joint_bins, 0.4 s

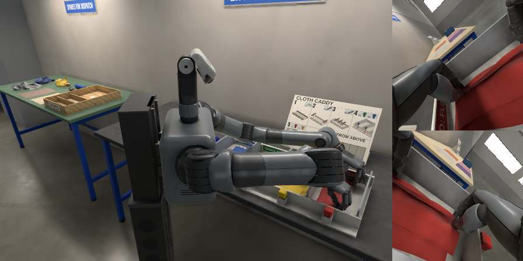R joints 94 32 -107 102 55 -91 137, 597 -38 46, 15 -14 -98, 74 -64 21, 0, tips 17 42 122, 24 55 125, 6 51 125, -13 48 121. L joints 46 34 -37 80 59 -51 -7, 726 100 44, 16 -14 -98, -73 65 -21, 0, tips 17 -39 122, 24 -53 125, 6 -52 123, -13 -48 121. Torso joints 598. Base. Camera 78 -785 728, -1 90 -43, 100 -1 -4

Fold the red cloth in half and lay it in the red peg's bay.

128 129 130 129 129 128 128 0 128 128 128 128 128 128 128 128 128 128 128 128 128 129 128 130 128 126 129 0 128 128 128 128 128 128 128 128 128 128 128 128 128 128 128 128
